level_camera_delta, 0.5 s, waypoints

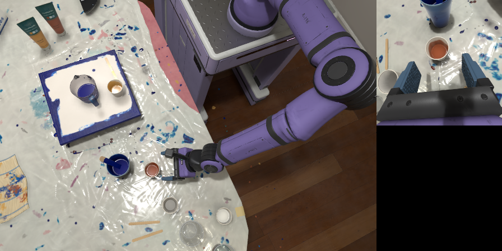R -11 896 122, -76 64 -5, -6 1 100, 78. Camera 991, 7 95 29, 100 -7 0

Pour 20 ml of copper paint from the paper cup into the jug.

R465556493
